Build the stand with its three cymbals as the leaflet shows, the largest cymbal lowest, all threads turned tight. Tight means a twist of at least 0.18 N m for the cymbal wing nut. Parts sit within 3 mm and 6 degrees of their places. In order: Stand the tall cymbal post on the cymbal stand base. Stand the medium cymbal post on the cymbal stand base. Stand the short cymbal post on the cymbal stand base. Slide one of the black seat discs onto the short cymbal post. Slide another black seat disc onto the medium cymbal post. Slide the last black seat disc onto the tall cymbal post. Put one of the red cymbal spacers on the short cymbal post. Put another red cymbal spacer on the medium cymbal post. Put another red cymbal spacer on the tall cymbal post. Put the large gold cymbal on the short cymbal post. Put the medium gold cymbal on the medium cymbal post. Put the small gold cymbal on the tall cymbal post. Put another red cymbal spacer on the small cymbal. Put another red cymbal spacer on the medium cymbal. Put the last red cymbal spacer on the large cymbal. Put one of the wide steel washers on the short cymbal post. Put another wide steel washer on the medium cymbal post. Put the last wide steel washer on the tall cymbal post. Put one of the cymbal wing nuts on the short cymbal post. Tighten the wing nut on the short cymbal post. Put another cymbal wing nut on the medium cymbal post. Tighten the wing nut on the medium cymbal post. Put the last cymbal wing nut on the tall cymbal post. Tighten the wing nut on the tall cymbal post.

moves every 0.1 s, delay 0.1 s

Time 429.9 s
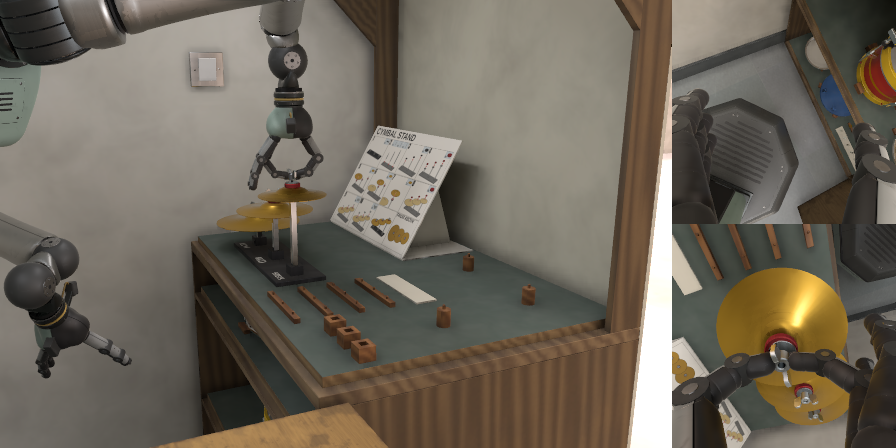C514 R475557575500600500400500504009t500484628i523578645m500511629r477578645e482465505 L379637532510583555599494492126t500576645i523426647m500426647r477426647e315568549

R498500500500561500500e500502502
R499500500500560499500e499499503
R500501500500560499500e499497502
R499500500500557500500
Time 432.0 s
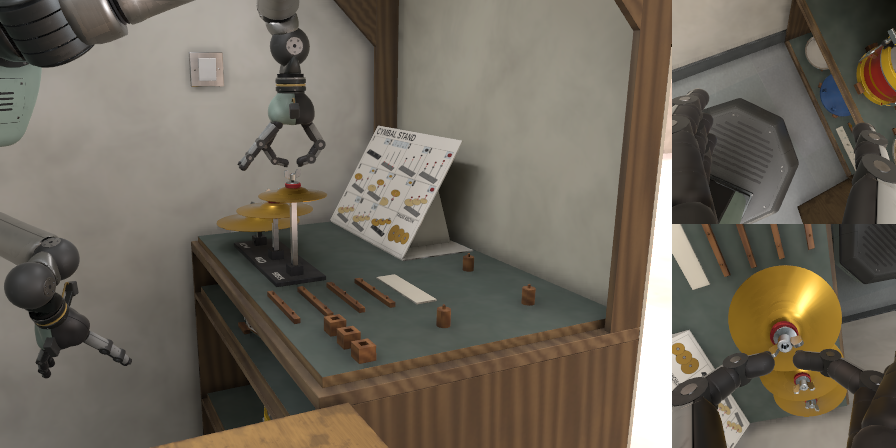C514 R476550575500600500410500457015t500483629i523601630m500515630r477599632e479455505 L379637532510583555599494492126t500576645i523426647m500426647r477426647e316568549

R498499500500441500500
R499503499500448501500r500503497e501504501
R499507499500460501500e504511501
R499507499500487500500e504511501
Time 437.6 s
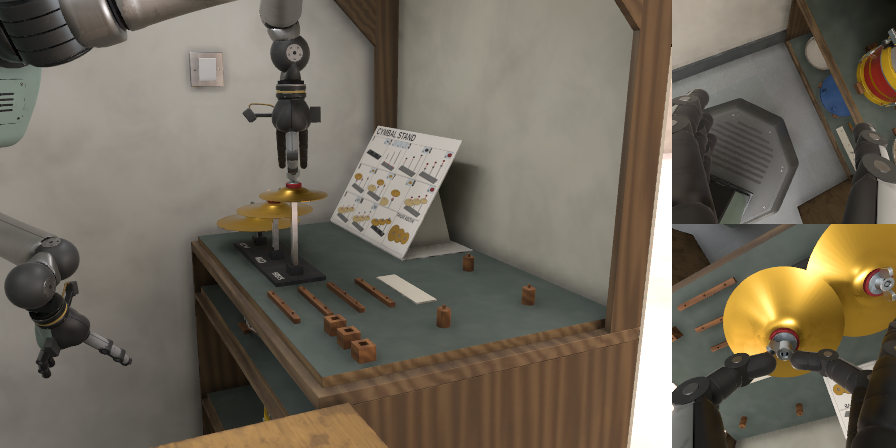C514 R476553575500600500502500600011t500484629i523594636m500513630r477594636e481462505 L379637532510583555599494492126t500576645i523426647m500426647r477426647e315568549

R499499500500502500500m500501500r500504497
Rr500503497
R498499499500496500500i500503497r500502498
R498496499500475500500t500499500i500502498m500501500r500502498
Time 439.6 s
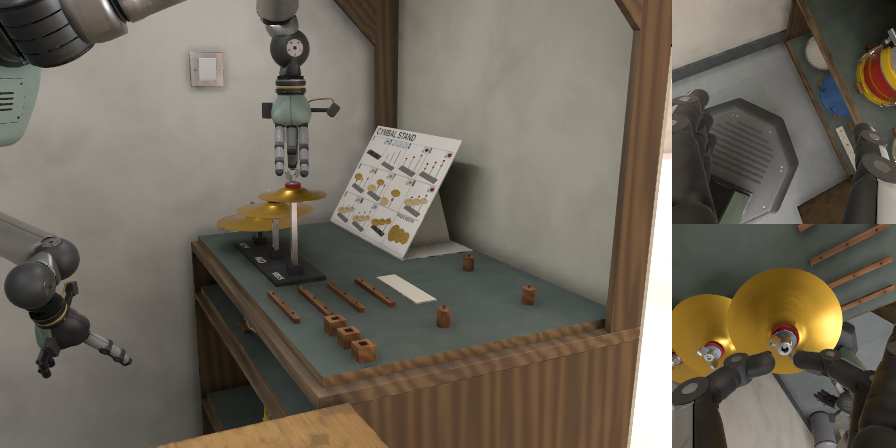C514 R476552575500600500520500402014t500483629i523598633m500515631r477603629e479456505 L379637532510583555599494492126t500576645i523426647m500426647r477426647e315568549

R499504500500527500500
R499501499500549500500
R499499499500558499500
R499499499500559499500e501504501
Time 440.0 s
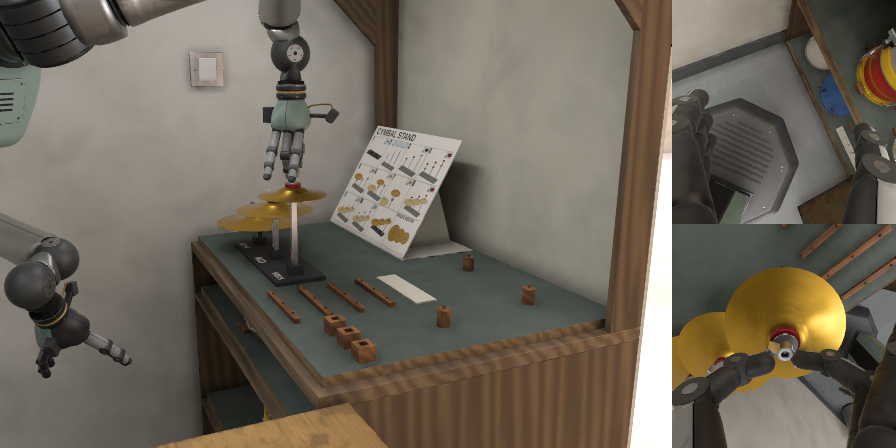C514 R476553575500600500462500407015t500483629i523598633m500515631r477603629e480459505 L379637532510583555599494492126t500576645i523426647m500426647r477426647e315568549

R498499499500561500500
R498499500500560500500
R499499500500561499500e502506501
R499499499500559499500t500500499
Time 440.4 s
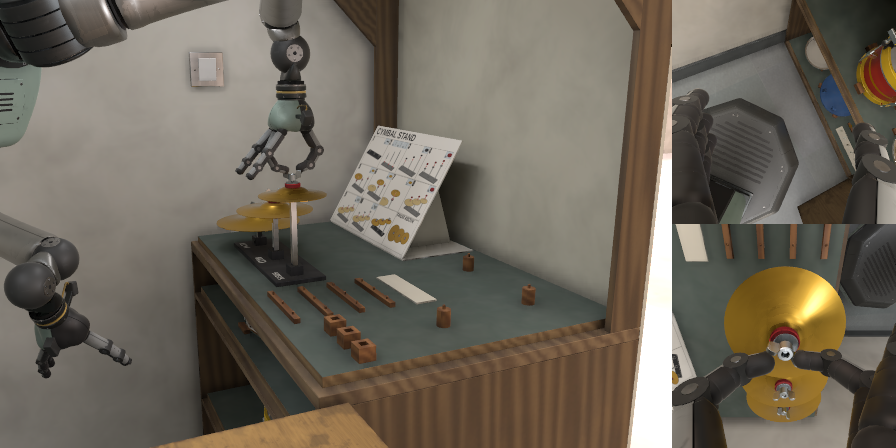C514 R476554575500600500404500473015t500483629i523598633m500516631r477603629e481462505 L379637532510583555599494492126t500576645i523426647m500426647r477426647e315568549

R498499500500560500500
R498499499500560500500e501505501
R499499499500560499500e498496502
R498499500500561499500
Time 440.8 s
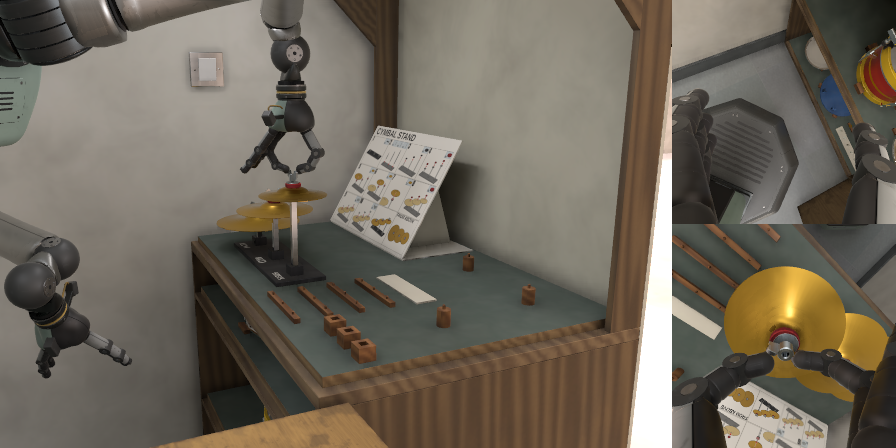C514 R476554575500600500419500558015t500482629i523598633m500516631r477603629e482463505 L380637532510583555599494492126t500576645i523426647m500426647r477426647e316568549

R498499500500560500500e500502502
R499499499500560500500e499497502
R499499499500557500500
R498499499500535500500
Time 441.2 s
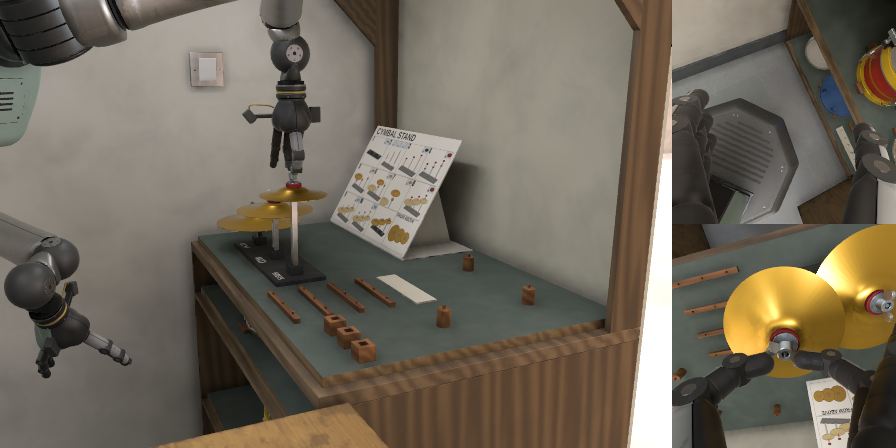C514 R476554575500600500493500600015t500482629i523598633m500516631r477603629e482463505 L379637532510583555599494492126t500576645i523426647m500426647r477426647e316568549

R498499499500512500500t500501500
hold
hold
R499495500500475500500e498494501
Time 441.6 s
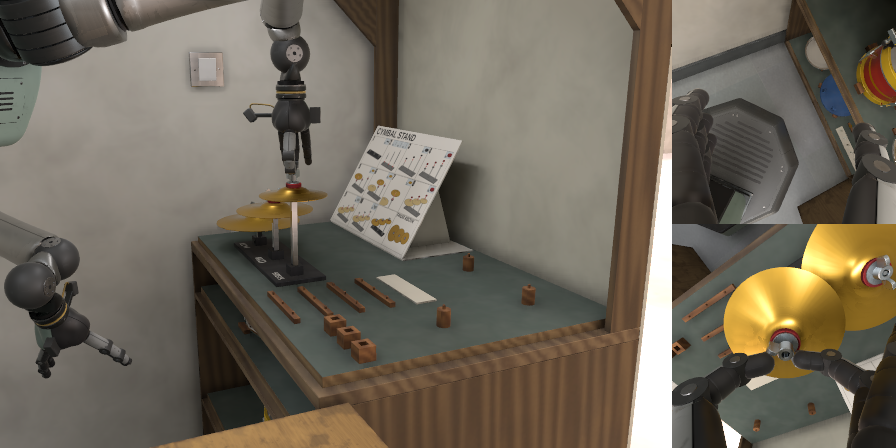C514 R476554575500600500504500600015t500483629i523598633m500516631r477603629e482463505 L379637532510583555599494492126t500576645i523426647m500426647r477426647e316568549

R499492500500450500500e496489502
R498492500500441500500e496488502
R498493499500440500500e497490501
R499495499500440500500e497491501
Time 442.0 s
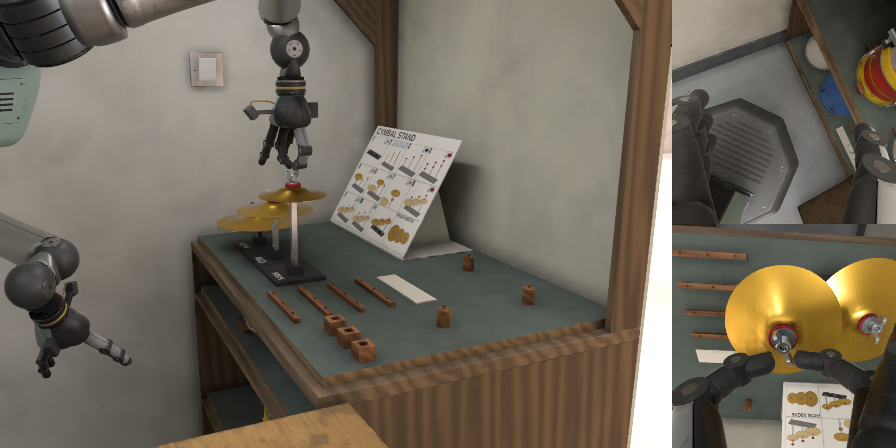C514 R476551575500600500431500572015t500483629i523598633m500516631r477603629e480458505 L379637532510583555599494492126t500576645i523426647m500426647r477426647e316568549

R499498499500439500500e497493502
R499499500500439500500
R498499500500440501500e496492503
R498498500500441501500
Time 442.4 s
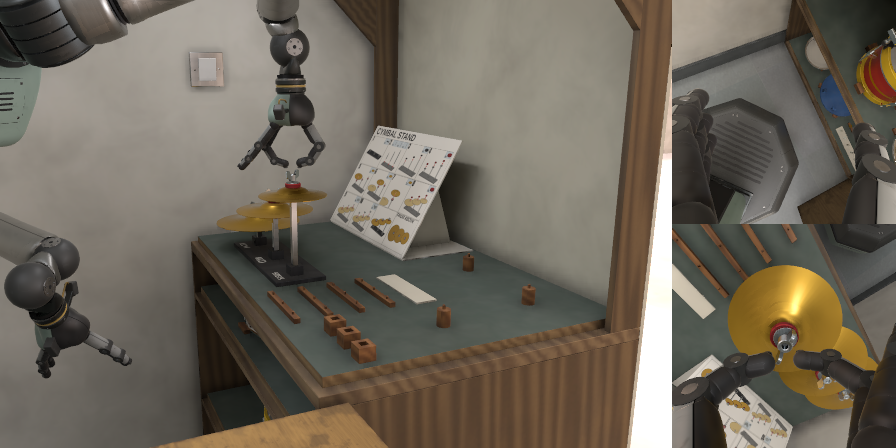C514 R476551575500600500400500490014t500483629i523598633m500516631r477603629e479455505 L380637532510583555599494492126t500576645i523426647m500426647r477426647e315568549

R498498500500440500500e500500501
R499499500501440500500
R499500499500440500500
R499499499500439500500e500501501
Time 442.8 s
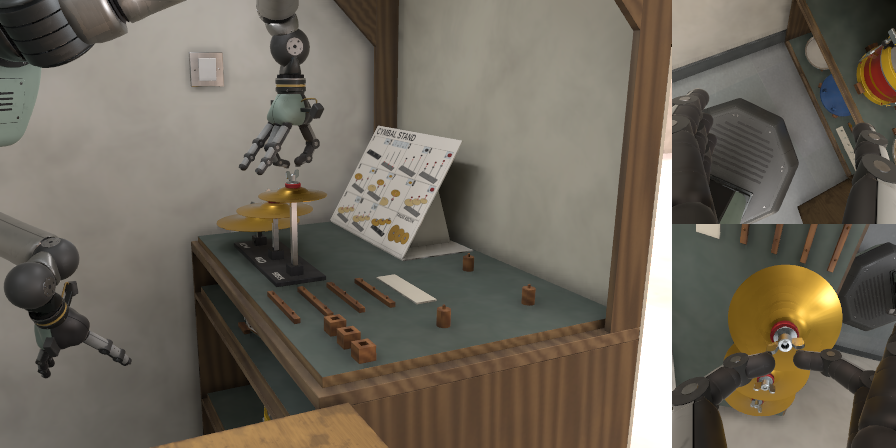C514 R476551575500600500446500416014t500483629i523598633m500516631r477603629e479454505 L379637532510583555599494492126t500576645i523426647m500426647r477426647e316568549

R498499500500441500500
R499503499500446500500e502505501
R499507499500458500500
R499507499500492500500
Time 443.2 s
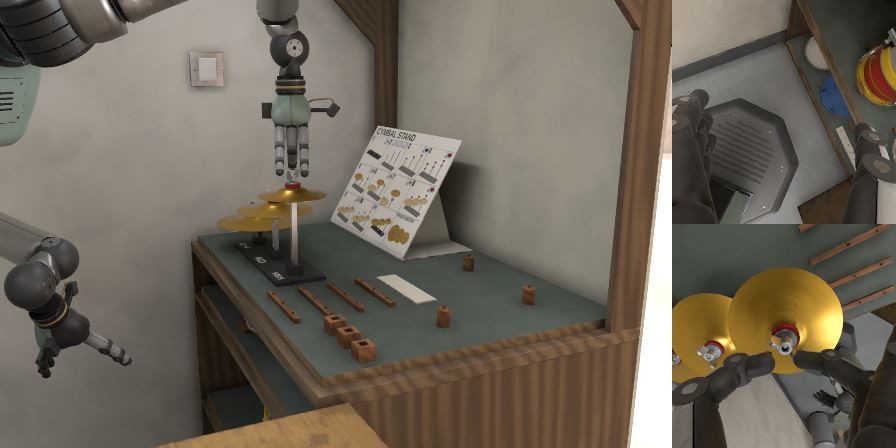C514 R476552575500600500521500402014t500483629i523598633m500516631r477603629e479456506 L379637532510583555599494492126t500576645i523426647m500426647r477426647e316568549

R498504500500528500500
R498501499500549500500
R499499499500556499500
R499499499500560499500e501504500
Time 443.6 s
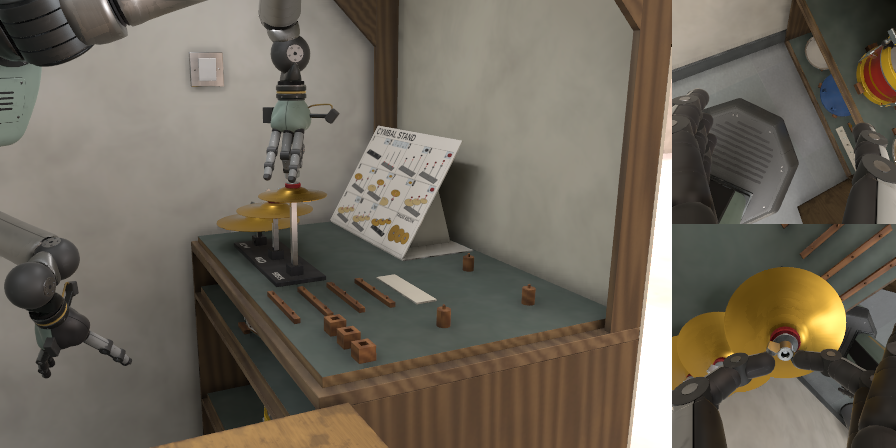C514 R476554575500600500463500407015t500483629i523598633m500516631r477603629e481460505 L379637532510583555599494492126t500576645i523426647m500426647r477426647e316568549

R498499499500561499500
R498499500500561499500t500499500
R499499500500561500500e502506500
R499499499500561500500
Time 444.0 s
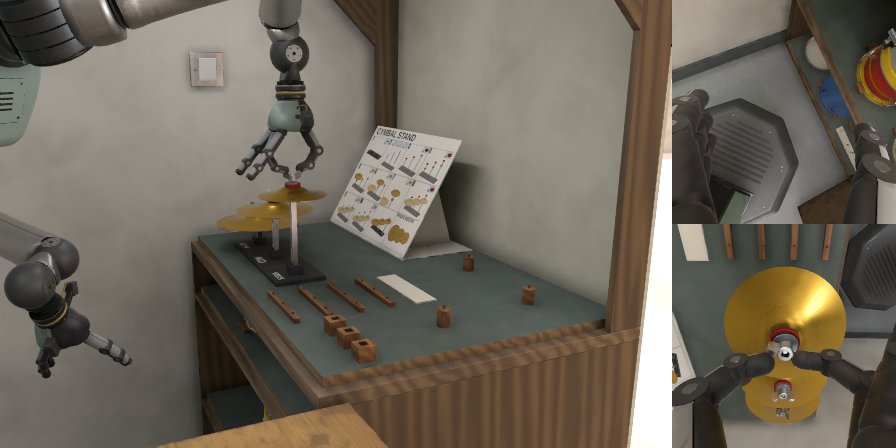C514 R476554575500600500404500472015t500483629i523598633m500516631r477603629e481462505 L379637532510583555599494492126t500576645i523426647m500426647r477426647e316568549

R498499499500560499500
R498499500500561499500e500502501
R499499500500560500500t500501500e498496502
R499499500500560500500
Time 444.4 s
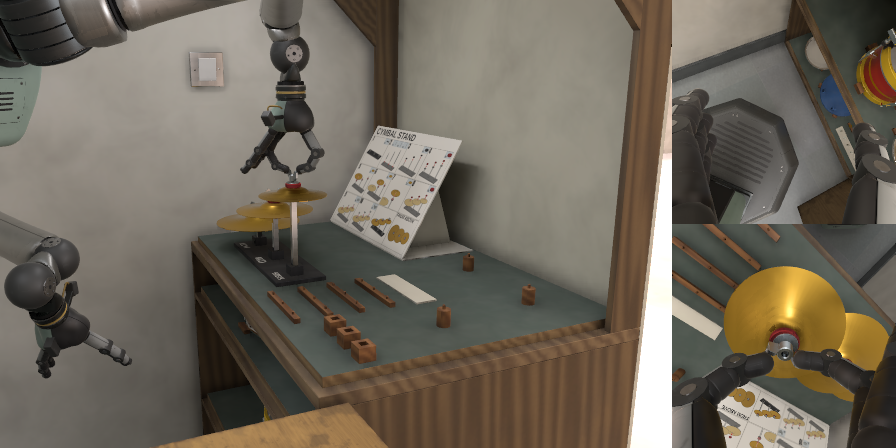C514 R476554575500600500419500559016t500482629i523598633m500516631r477603629e481462505 L379637532510583555599494492126t500576645i523426647m500426647r477426647e315568549

R498499499500559499500
R498499499500561499500e499498502
R499499499500557500500
R499498500500536500500
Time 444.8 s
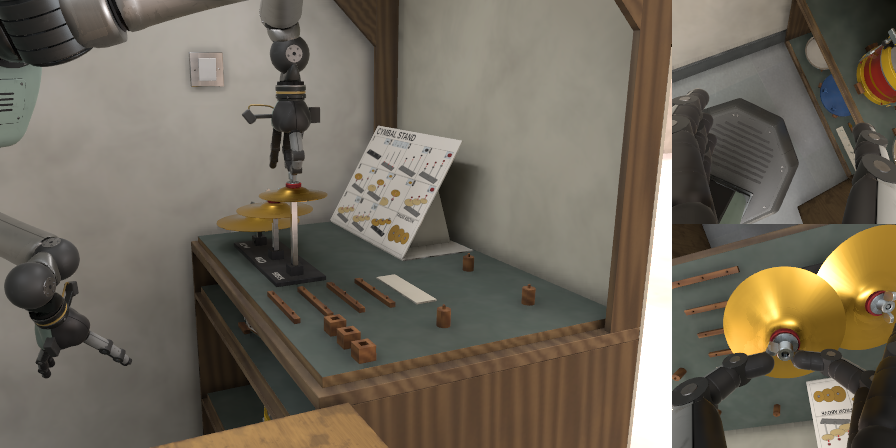C514 R476554575500600500493500600016t500482629i523598633m500516631r477603629e482463505 L379637532510583555599494492126t500576645i523426647m500426647r477426647e315568549

Rt500501500
hold
hold
R498496500500475500500e498493501
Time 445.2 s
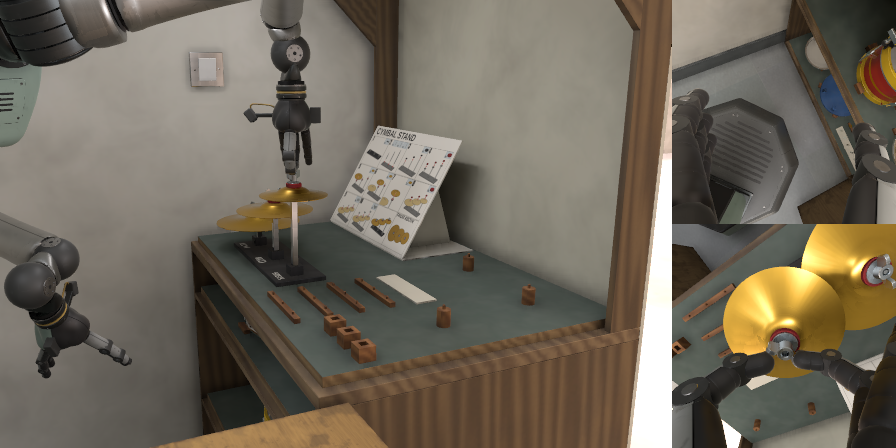C514 R476554575500600500504500600015t500483629i523598633m500516631r477603629e482463505 L379637532510583555599494492126t500576645i523426647m500426647r477426647e315568549

R498493500500450500500t500501500e497489501
R498492499500441500500e497489500
R498493499500440500500e497490500
R499495499500440501500e497492501
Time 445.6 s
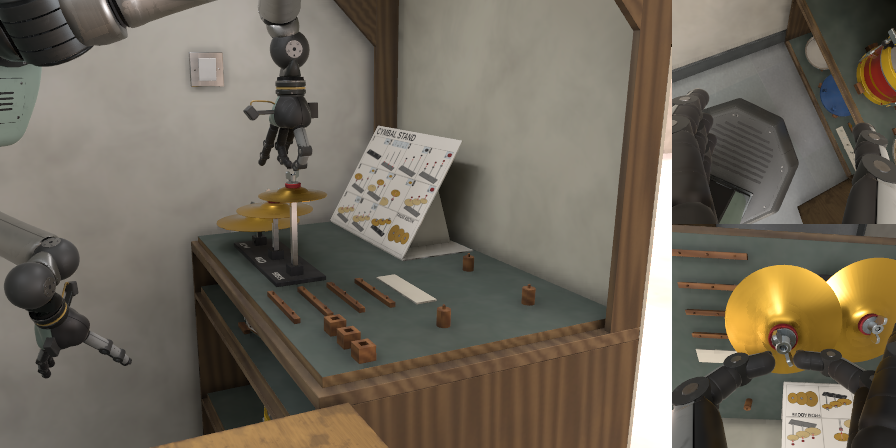C514 R476551575500600500430500572014t500483629i523598633m500516631r477603629e480459505 L379637532510583555599494492126t500576645i523426647m500426647r477426647e316568549

R499497500500440501500t500499500e497493502
R499499500500440500500
R498499500500439500500e496491503
R498499499500440500500i500504496
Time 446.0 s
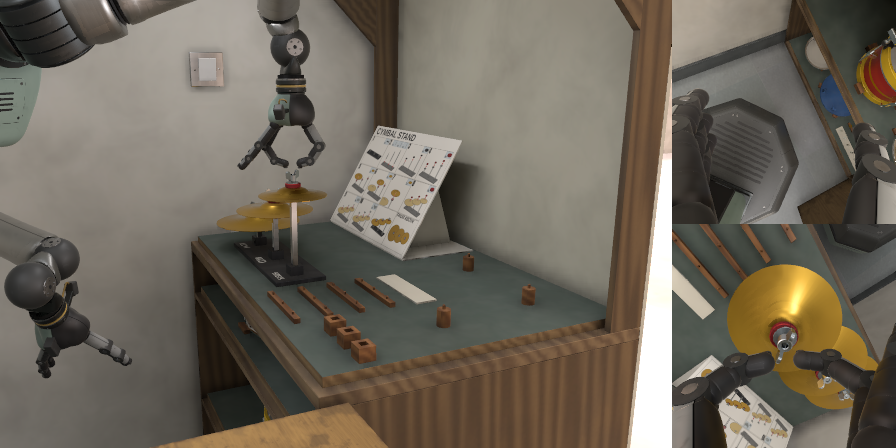C514 R476551575500600500400500490015t500483629i523598633m500516631r477603629e479455505 L379637532510583555599494492126t500576645i523426647m500426647r477426647e315568549

R498498500501440500500
R499499499500439500500e501502500
R499499499500439500500
R499500499500440501500i500507494e501503501
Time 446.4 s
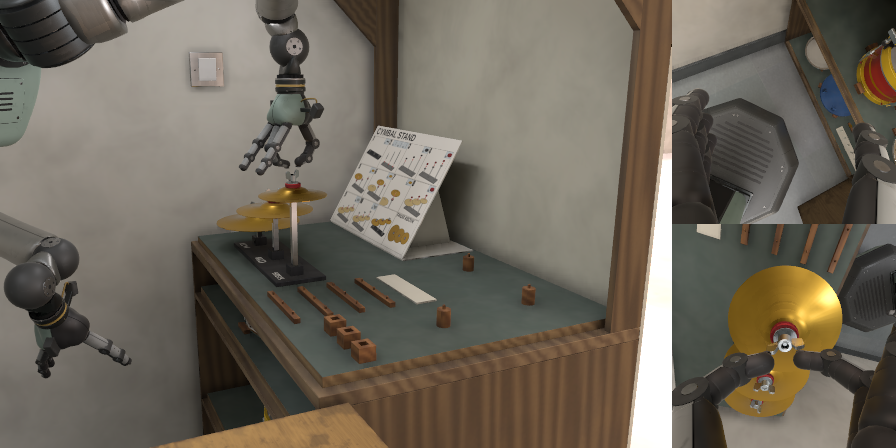C514 R476551575500600500446500416015t500482629i523598633m500516631r477603629e479455505 L379637532510583555599494492126t500576645i523426647m500426647r477426647e316568549

R498499500500441500500
R498503500500445500500i500504496
R498506499500457500500i500501499e502508502
R499506499500492500500
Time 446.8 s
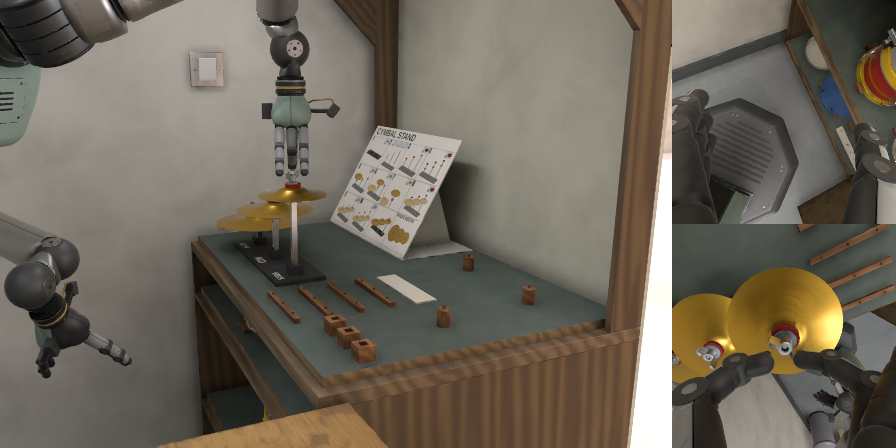C514 R476552575500600500521500402015t500482629i523601631m500516631r477603629e479456506 L379637532510583555599494492126t500576645i523426647m500426647r477426647e315568549

R499505499500528500500i500503498
R499501500500549499500
R499500500500557499500i500501499e503507499
R498499499500560499500e501503500
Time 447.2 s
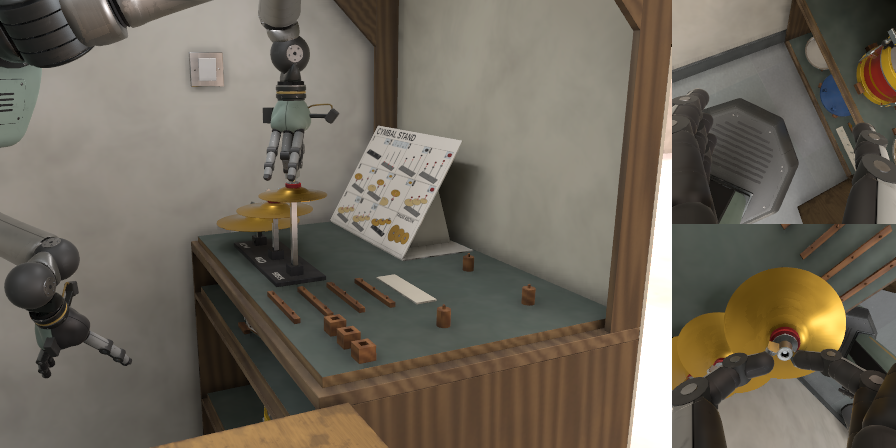C514 R476554575500600500462500408016t500482629i523603629m500516631r477603629e481460505 L379637532510583555599494492126t500576645i523426647m500426647r477426647e315568549

R498499499500560500500t500501500
R499499499500560500500e502506500
R499499500500561499500
R499499500500560499500
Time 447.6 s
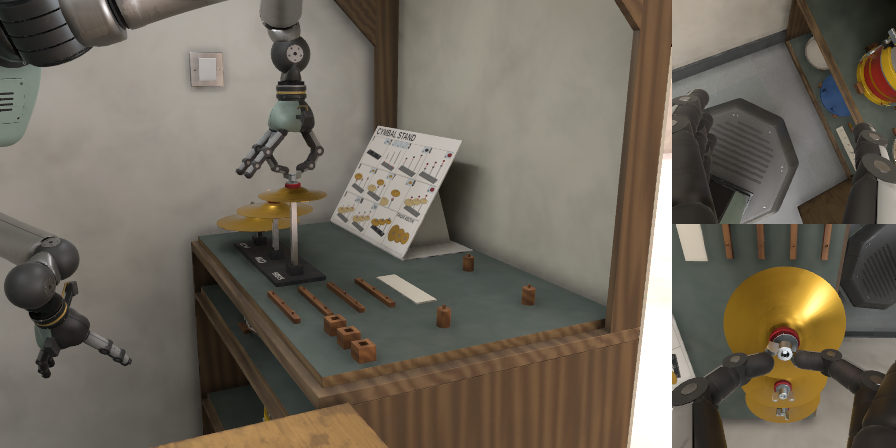C514 R476554575500600500404500472016t500482629i523603629m500516631r477603629e481462505 L379637532510583555599494492126t500576645i523426647m500426647r477426647e316568549

R498499500500560499500t500501499e502507499
R498499499500560500500e499498501
R498499500500560500500
R499499499500560499500e500501501
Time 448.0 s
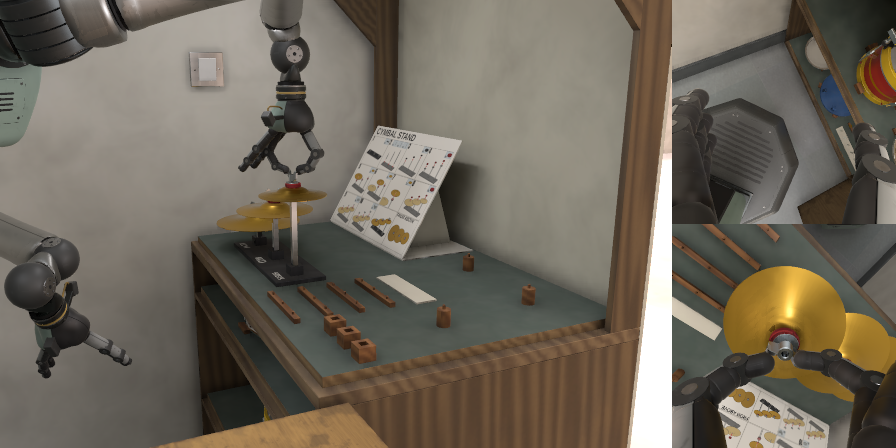C514 R476554575500600500419500558015t500483629i523603629m500516631r477603629e482463505 L379637532510583555599494492126t500576645i523426647m500426647r477426647e315568549

R499499499500560499500
R498499500500560500500e499497501
R499499500500556500500
R499498499500535499500m500499499
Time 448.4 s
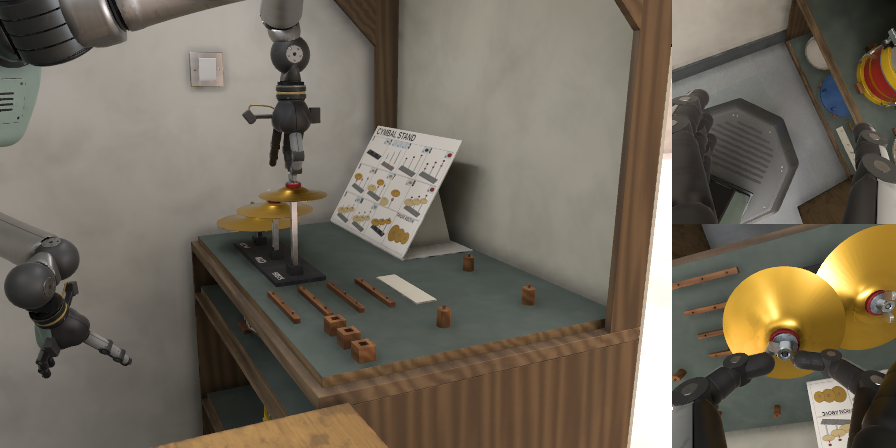C514 R476554575500600500492500600015t500483629i523603629m500516631r477603629e482463505 L379637532510583555599494492126t500576645i523426647m500426647r477426647e315568549

R498499499
R498499500500502500500
hold
hold
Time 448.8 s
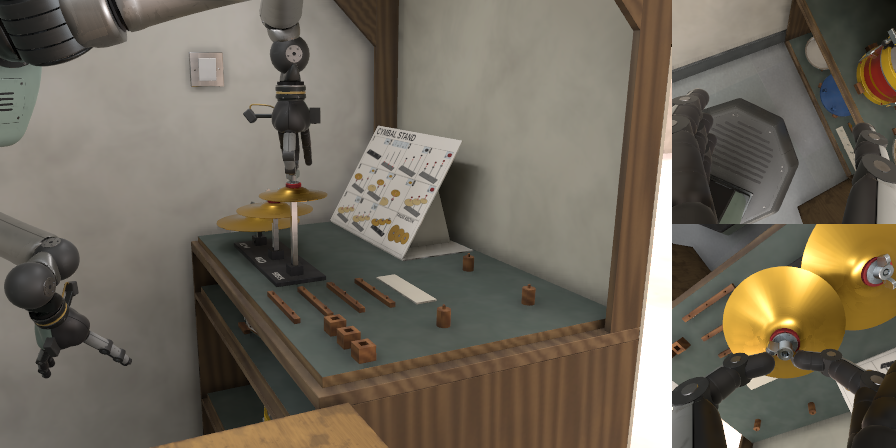C514 R476554575500600500504500600015t500483629i523603629m500516630r477603629e482463505 L379637532510583555599494492126t500576645i523426647m500426647r477426647e315568549

R499496499500475500500m500498500e498494501
R499492499500450500500e497490500
R498491499500440501500m500499500e497489500
R498493499500439501500m500501500e497491501
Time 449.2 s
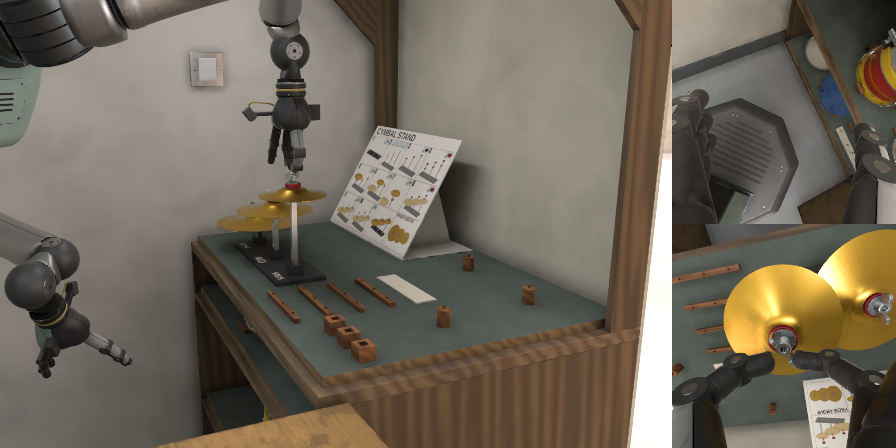C514 R476552575500600500448500586013t500483628i523603629m500514630r477603629e481460505 L379637532510583555599494492126t500576645i523426647m500426647r477426647e315568549

R499495500500439500500e497492502
R499498500500440500500e497493502
R499499500500440500500
R498499500500441500500e497492502
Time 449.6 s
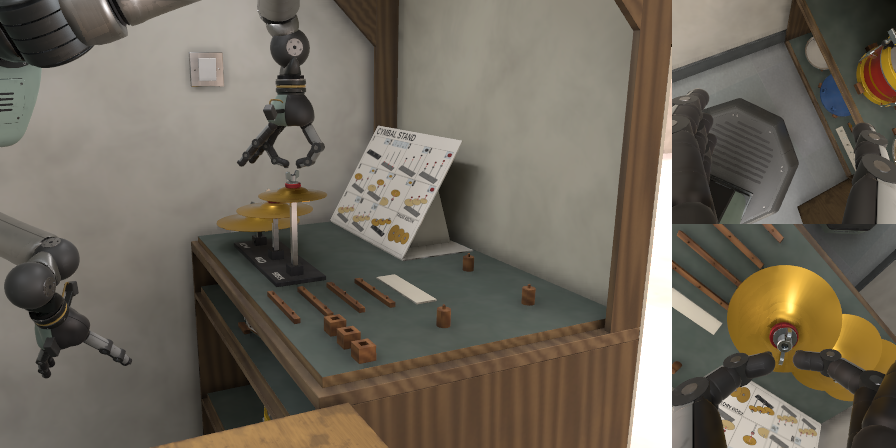C514 R476551575500600500401500513014t500483628i523603629m500515630r477603629e480457505 L379637532510583555599494492126t500576645i523426647m500426647r477426647e315568549

R498499499500440501500
R498498499500439501500
R499499499500440500500e500501501
R499499500501441500500
